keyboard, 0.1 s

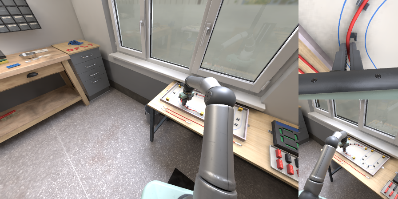R 290 626 635, 0 100 0, 91 0 42, 6. Base. Camera 658, 0 67 74, 100 0 0

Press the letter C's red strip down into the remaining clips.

> r1 x3
